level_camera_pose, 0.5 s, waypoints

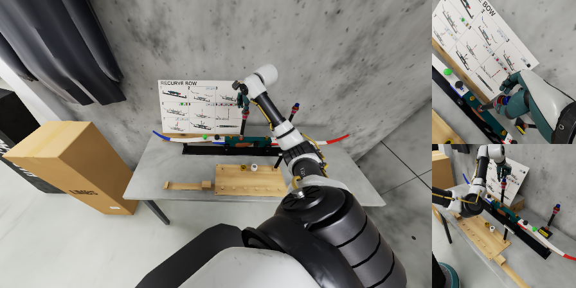R 135 414 631, 0 100 0, -26 0 97, 31, tips 15 23 125, 24 70 125, 6 69 125, -10 40 66, -21 39 59. Base. Head -34 47. Camera 756, 0 73 68, 100 0 0
R534603408500600500474500597031t500500500i500500500m500500500r500500500l500500500 B500500500 E500500

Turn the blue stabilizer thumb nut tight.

R544603412500600500470500595029t500501500m499498499
